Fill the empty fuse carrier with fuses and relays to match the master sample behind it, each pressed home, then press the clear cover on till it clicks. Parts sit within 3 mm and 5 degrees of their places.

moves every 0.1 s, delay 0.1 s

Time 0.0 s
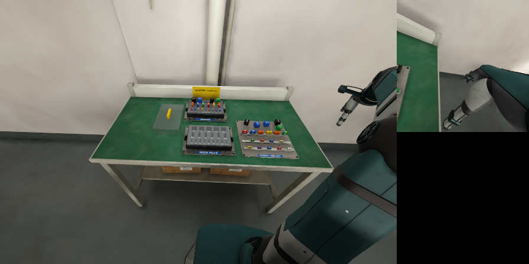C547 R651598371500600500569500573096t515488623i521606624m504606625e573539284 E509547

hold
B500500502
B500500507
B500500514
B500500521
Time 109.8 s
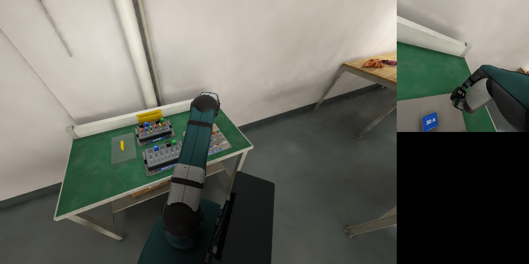C546 R520673459490599504534499594012t515527624i515565625m507545564e502571356 E432546

R457493472499494500500
R455498471499493500500
R454500471499493500500
R454500471499492500500
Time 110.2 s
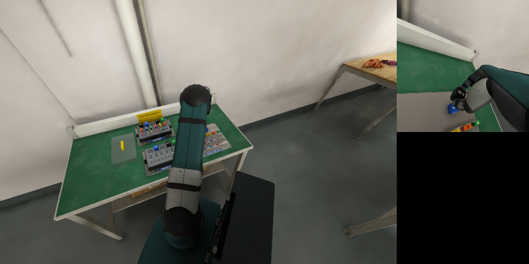C546 R501670447490599503525500597013t515527624i516565625m507545563e494560349 E432546

R454500471500492500500
R454500471500492500500
R453500471499492500500
R453500471499491500500
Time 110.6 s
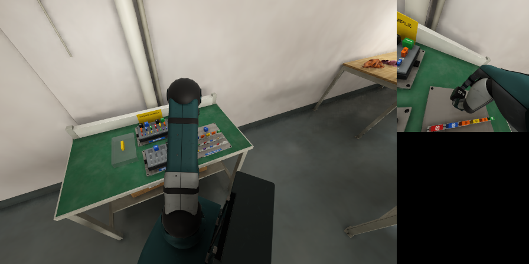C546 R482670434490599502513499599013t515527624i516565625m507545563e486554343 E432546

R453500471499491500500
R453500471499491501500
R453500471500490500500
R453500471500490500500
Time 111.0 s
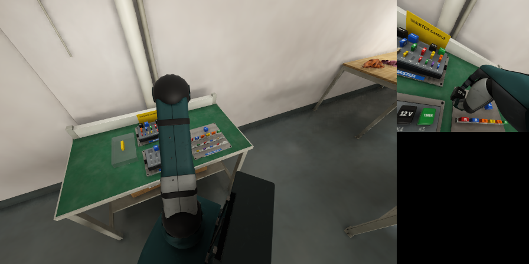C546 R462670421490599500499500600013t515527624i516565625m507545563e479549337 E432546

R453500471499490500500
R453500471499489500500
R453500470500489500500
R453500470500489501500
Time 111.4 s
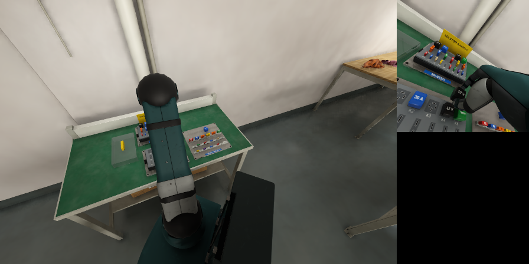C546 R443671408491600498482500598013t515527624i516565625m507545563e471547332 E432546

R456500473500490501500
R462503476499491500500
R472511483499493500500
R483519489500496500500
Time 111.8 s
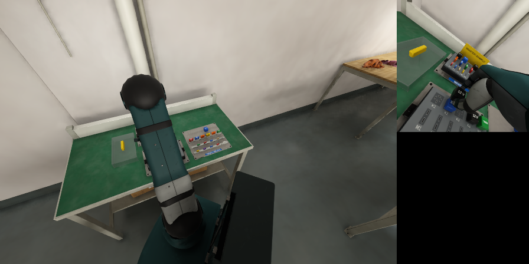C546 R426672398491600497468500595013t515527624i516565625m507545563e465547330 E432546

R490519494
R495514497
R498507499500500500500
R499502499
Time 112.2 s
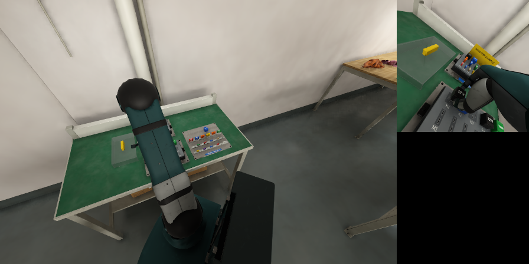C546 R423679395491599496465500594013t515527624i516565625m507545563e462550333 E432546

hold
hold
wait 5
R500501500501500501500
R500501500502501501500
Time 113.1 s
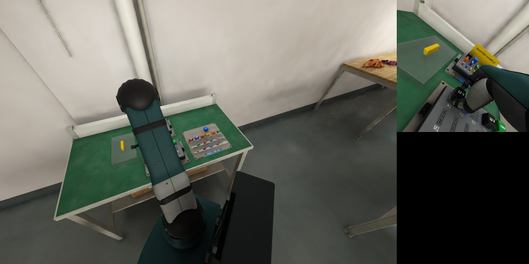C546 R423679395490599497465500594013t515527624i516565625m507545563e461551333 E432546

R501502500502501502500t502510498
R501503500503501502500
R501503500
R501502500501500501500
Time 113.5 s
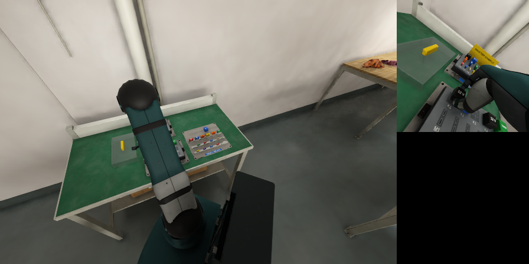C546 R423680395488599500466495594013t516527624i516565625m507545563e461551334 E432546

R500501500
R500502500
R500503500
R500503500
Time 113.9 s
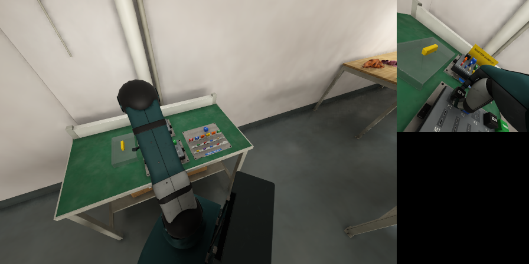C546 R423681396487599501467495594013t516527624i516565625m507545563e461552335 E432546

R500502500
R500502500
R500503500
R499503500
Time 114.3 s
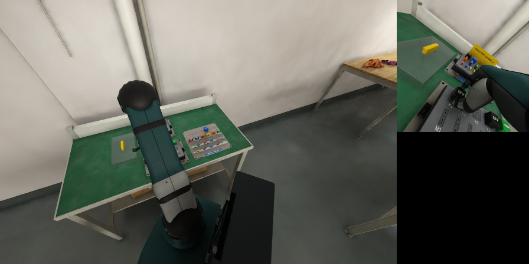C546 R423682396487599501467495594013t516527624i516565625m507545563e461552335 E432546

hold
hold
R500502500
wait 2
R500504499t501520494i503481494m500500501
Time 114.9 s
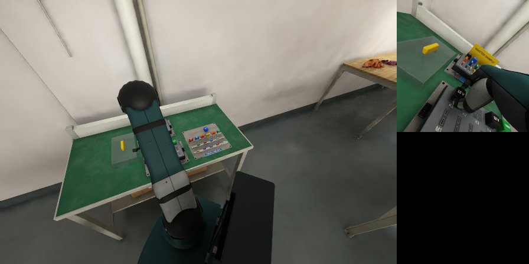C546 R423682396487599501467495594013t516527624i516565625m507545563e460553335 E432546

R501506499t503532487i505470487
R501507499t503537484i506465483
R500508499500500500500i506464483
R500509499m500500499
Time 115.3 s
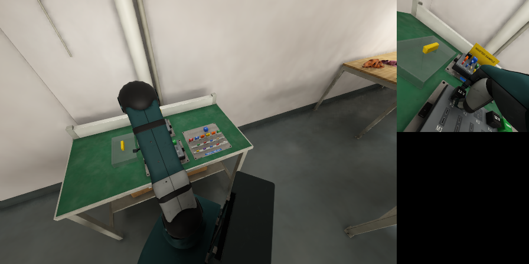C546 R423683396487599502467494594011t516529624i515565625m507545564e460553336 E432546

R500511500
R500512500
R500512500
hold
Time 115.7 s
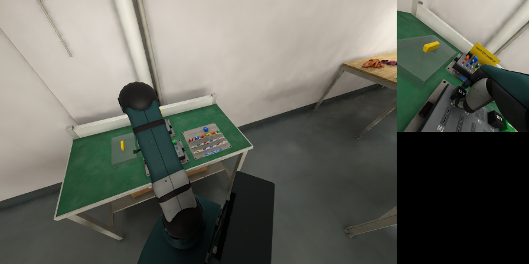C546 R422684396487599502467494594011t516529624i515565625m507545563e459554337 E432546

hold
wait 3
R500504500t502519494i503480493
R500500500t500501500i500499500
R500500500t500498500i500502500
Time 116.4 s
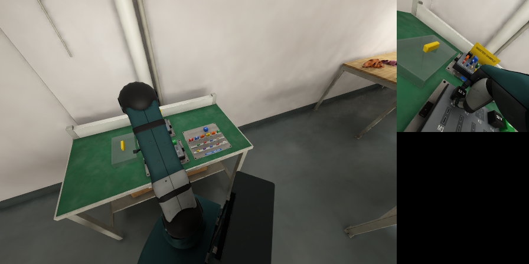C546 R423684395487599501467494594011t516529624i515565625m507545563e460554337 E432546

Rt500496500i500504500
Rt500494500i500505500m500499503
R500500501t500493500i500505500m500499507
R500498501t500496500i500503500m500498507
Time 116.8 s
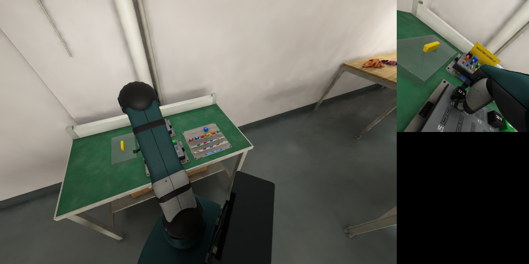C546 R423684395487599501467494594018t515524624i515570625m507544564e460554337 E432546

R500496500i500501500m500499507
R500492500i500499500m500500505
R500490500
hold
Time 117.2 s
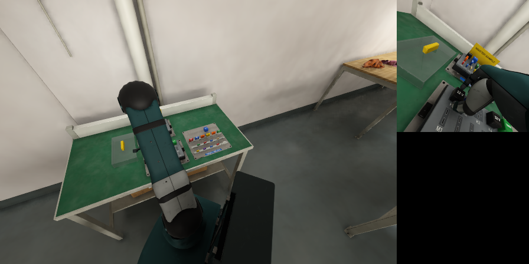C546 R423682396487599501467494594021t515521624i515572625m507543573e461552335 E432546

R500498500m500500501
hold
hold
R508492501502498498500
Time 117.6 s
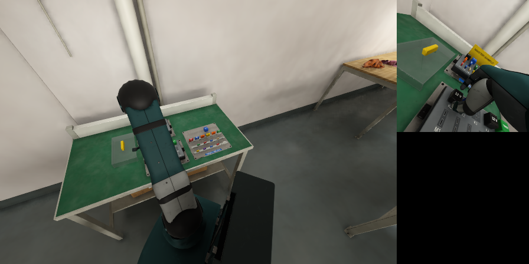C546 R423681395487599501467494594021t515521624i515572625m507543574e461552334 E432546

R519485503504497495500t500505501i500495500
R534488504505497493500t500511501
R545495507506498491500t500510500i500495500
R550499509507499491500t500505500i500494500
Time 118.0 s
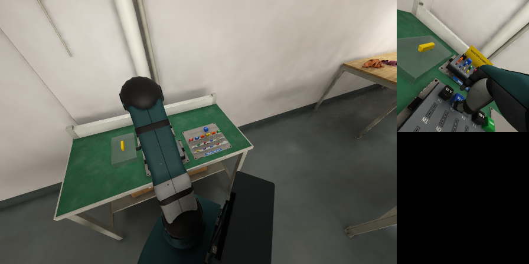C546 R434676397495600507462491592013t515527625i515568626m507543574e468547332 E432546

R552500509506500491500t500503500i500494500
R553500508505500491500t500507498i501492498
R553500509505501490500t500501500i500498500
R553501509505501490500
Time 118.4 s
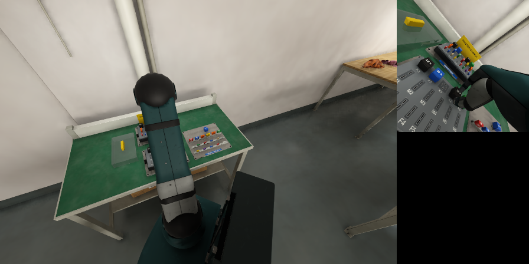C546 R456676401508598516461488591003t515534624i516560625m507543574e476546333 E432546

R553501509504501490500
R553501509503501489500
R553501509503501489500
R553500509503501489500
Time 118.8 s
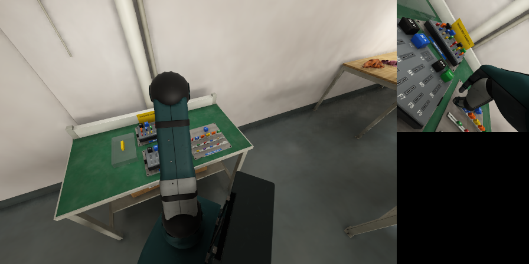C546 R479676405524595522460489591006t515532625i515562626m507543574e485547335 E432546

R553500510503501489500
R553501509502501489500
R554501508501501488500
R553500509501501488500
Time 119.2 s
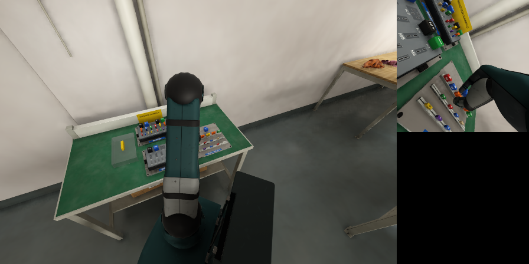C546 R502676409539589524460493591006t515532625i515562626m507543574e494549337 E432546

R552502509501501489500
R550507508501501489500
R545514507500501490500
R532524505500501494500
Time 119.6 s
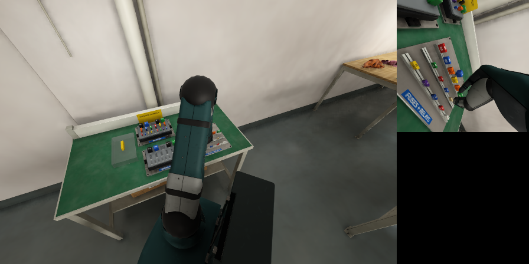C546 R524678413553581525460498592006t515532625i515562626m507543574e503554342 E432546

R518530503500501497500
R509527501
R505519500500501500500
R502509500
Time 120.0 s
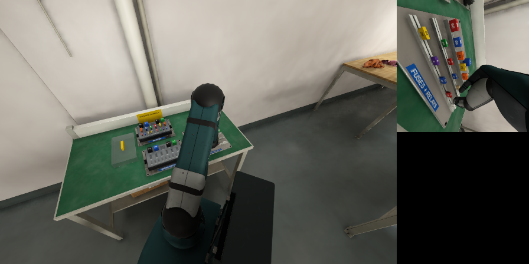C546 R532690414557579523461501592006t515532625i515562626m507543574e507563349 E432546

R500503500
hold
hold
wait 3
R501503501501500499500
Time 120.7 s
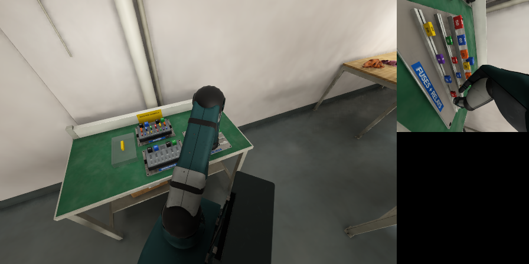C546 R532691414557579523462500592006t515532625i515562626m507543574e507564349 E432546

R502507502
R501508501501499499500
R500507500
R500504500500500500500
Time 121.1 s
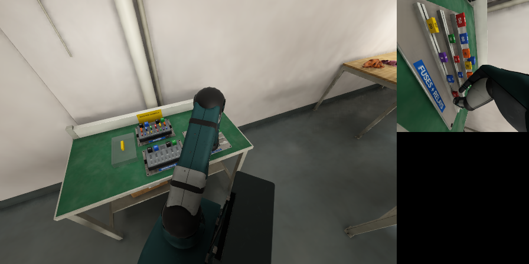C546 R532694415558578525461500592006t515532625i515562626m507543574e508567351 E432546

hold
hold
Rt500505500i501494500
hold
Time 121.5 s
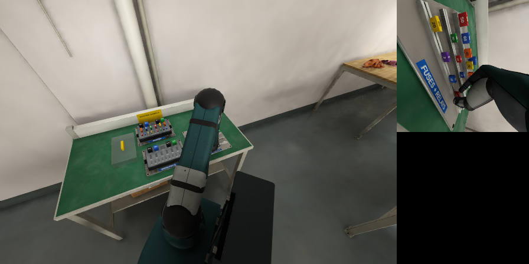C546 R533694415558578524461500592005t515532625i515561626m507543574e508567351 E432546

Rt500505500i501494500
Rt500505500i501494500
Rt500505500i501494500
Rt500503500
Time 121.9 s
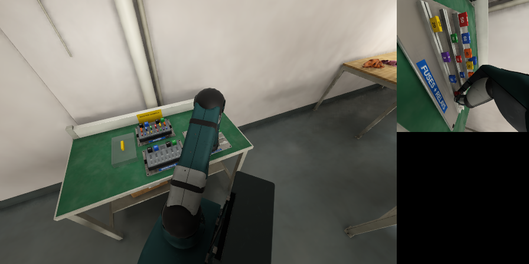C546 R533694415558578524461500592000t515538625i516555627m507543574e508567351 E432546

Rt500504498i500494497
Rt501509497i501492497m500500497
Rt501511496i501492497
R500500499m500500497
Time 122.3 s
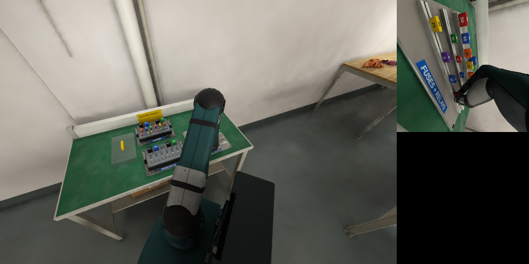C546 R532694415558578525461500592000t515536625i517552626m507543572e508567351 E432546

Rt501510496i501494497m500500497
Ri501494497m500500497
hold
R500499499t501510497m500500497
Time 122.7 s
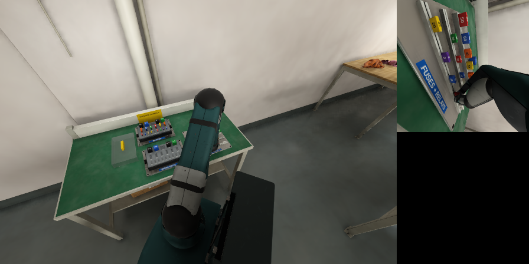C546 R532694415558578525461500592000t515536624i517552626m507543568e508567351 E432546

R500494499
R500487499m500500497
R500478500
R501472502i501495498m500500497
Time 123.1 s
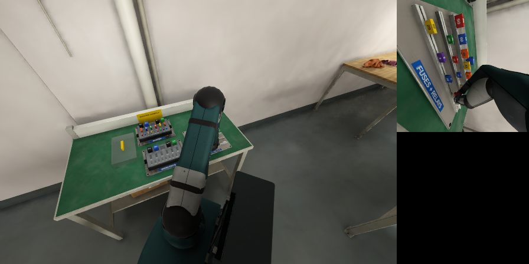C546 R532689415558578525461500592000t515536625i517551625m507543565e507563348 E432546

R502468509
R505467517
R507475529m500502499
R509484539500499500500
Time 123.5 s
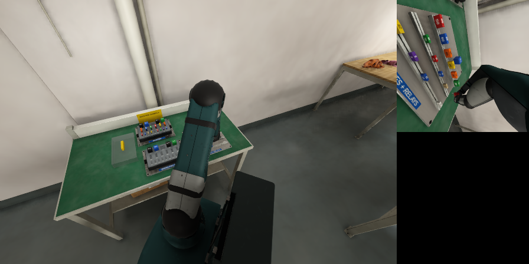C546 R534676423558578525461500592000t515536625i517551625m507544563e506556343 E432546

R511492545
R511498546
R510500546
R510500547500499500500
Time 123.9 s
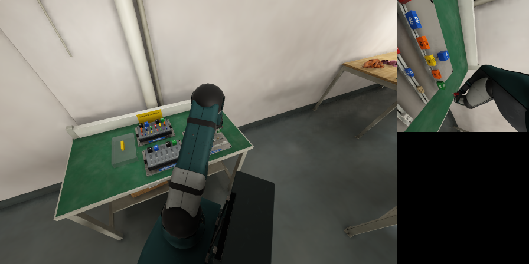C546 R539674442558578525461500592000t515536625i517551625m507545563e507564349 E432546

R510500546
R509500544
R508500539
R506500532
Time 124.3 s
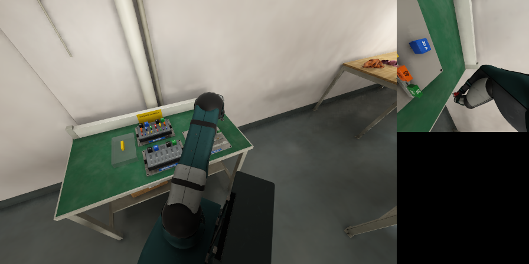C546 R544674461557578524460501592000t515536625i517551625m507545563e509576357 E432546

R503500519
hold
hold
hold
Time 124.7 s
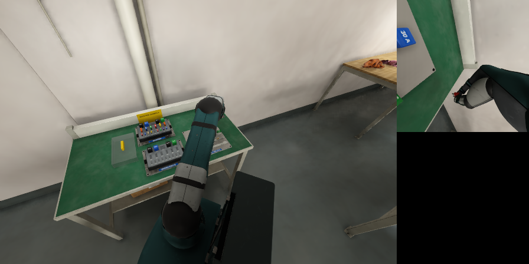C546 R545674466557578525460500592000t515536625i517551625m507545563e509580359 E432546

hold
B498500504
B494500510
B490500517
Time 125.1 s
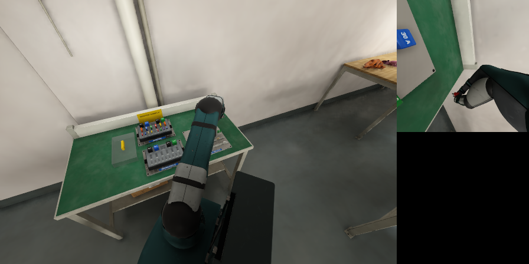C546 R545674466557578525460500592000t515536625i517551625m507545563e509580358 E432546

B486500523
R499500500 B481499530
B477499537
B474499543
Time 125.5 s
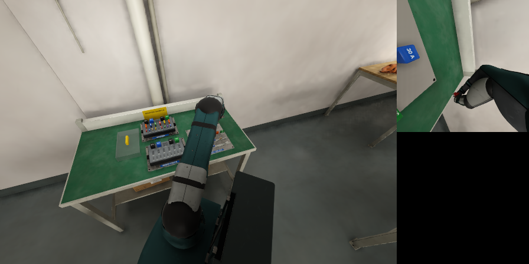C546 R544674466557578525460500592000t515536625i517551625m507545563e509580359 E432546

Rt502511496i500496498 B470499548
R499500500500499499500 B466498554
B463498559
R499499500500500500500 B461498562
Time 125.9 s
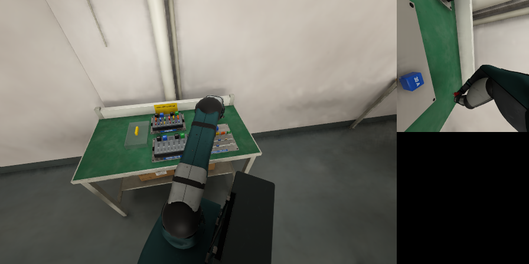C546 R544674466558577526459500591000t515536624i517551625m507545563e509580359 E432546

B458497567
B456497572
B454497573
B452496575
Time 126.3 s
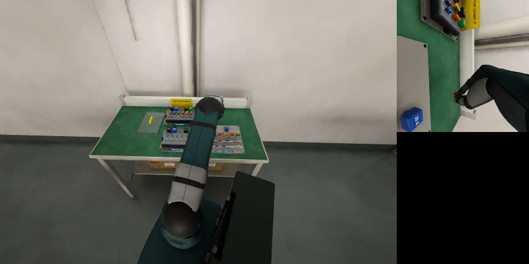C546 R544674466558578526459500591000t515536624i517551625m507545563e509580359 E432546

B450496580
B449496580
B448496581
B448496582
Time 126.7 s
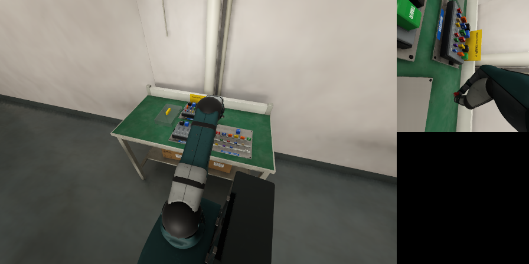C546 R544674466558578526459500591000t515536624i517551625m507545563e509580359 E432546

B449496582
B449496582
B449496580
B450496578
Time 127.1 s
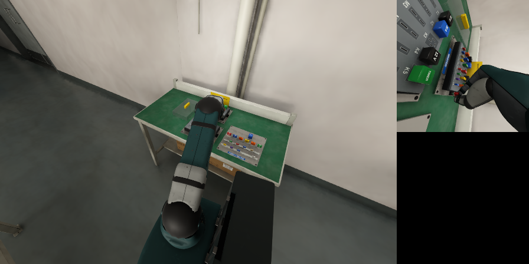C546 R544674466558578526459500591000t515536624i517551625m507545563e509580359 E432546

B452496576
B454496573
B456496570
B458497566
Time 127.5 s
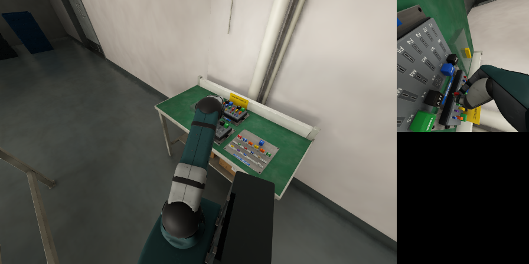C546 R544674466558578526459500591000t515536624i517551625m507545563e509580359 E432546

B460497561
B463497557
B467498552
R500500500 B471498546
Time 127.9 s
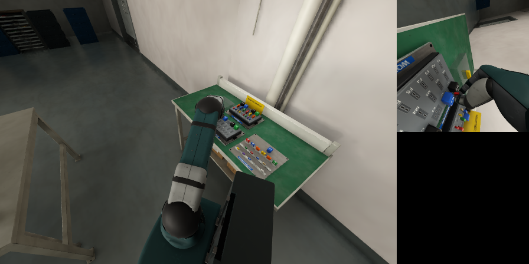C546 R544674466558578526459500591000t515536624i517551625m507545563e509580359 E432546

B474498541
B477498535
R500500500 B481499527
B486499521
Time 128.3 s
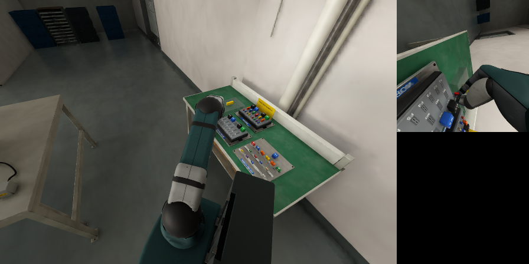C546 R544674466558578526459500591000t515536624i517551625m507545563e509580359 E432546

R500500501 B490499516
R501500500 B494499511
hold
R500500500t503512497i501497498
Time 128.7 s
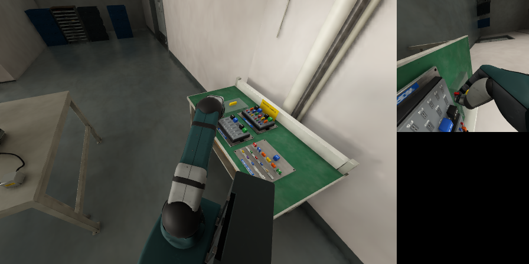C546 R545674466558578525459500591000t515536624i517551625m507545563e509580359 E432546

hold
hold
hold
hold
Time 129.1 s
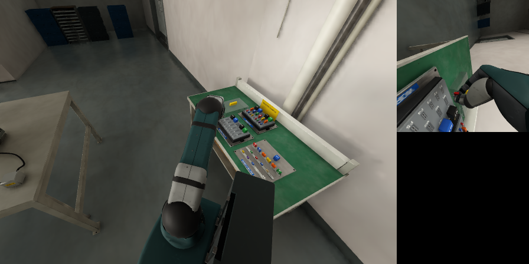C546 R545674466558578525459500591000t516536625i517552626m507545563e509580359 E432546

hold
hold
R500501500
R500510502503501500500
R501519504506502501500
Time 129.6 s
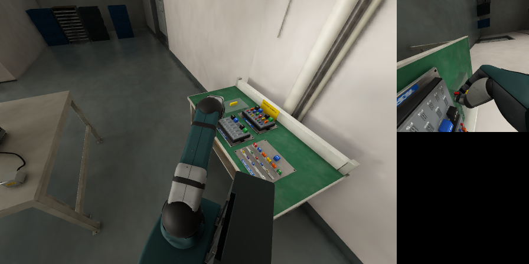C546 R545675467558577526459500591000t516536625i517552626m507545563e509581359 E432546

R501520504506502501500
R501515503505501500500
R500508501503501500500
hold
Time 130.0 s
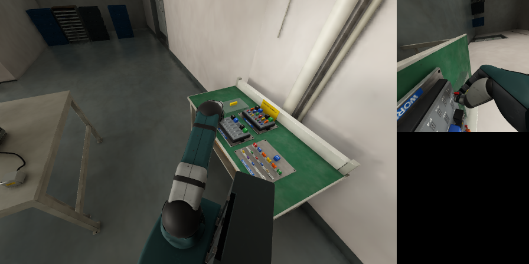C546 R545682468558576530462492592000t516536625i517552626m507545563e510586361 E432546

hold
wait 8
R501500500
hold
hold
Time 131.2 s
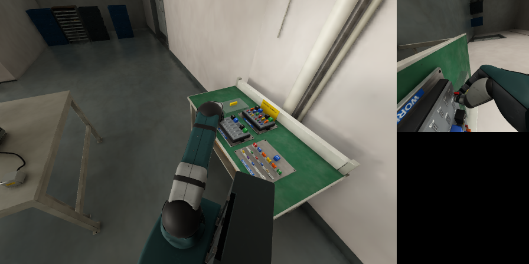C546 R545682468558576531462492592000t516536625i517552626m507545563e510586361 E432546

hold
R500501500500499499500
R500502500
R500502500
R500501500500500499500
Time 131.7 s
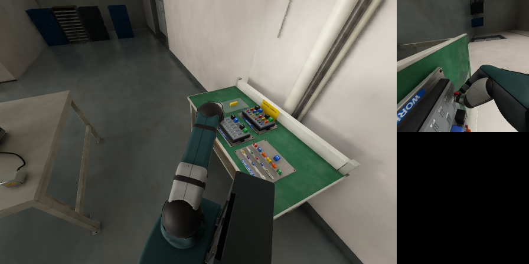C546 R545683468558575531461492592000t516536625i517552626m507545563e510587361 E432546

R501501500
R500501500
R500501500
R500502500
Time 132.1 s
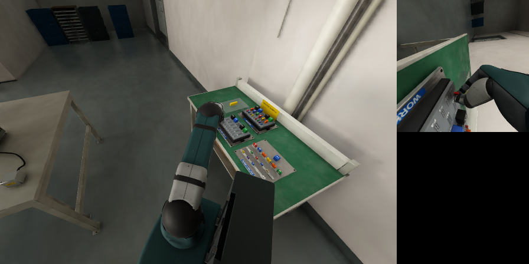C546 R546684468558575531461492592000t516536625i517552626m507545563e510587361 E432546

R500502500
R500503500
R500503500500500500500
hold
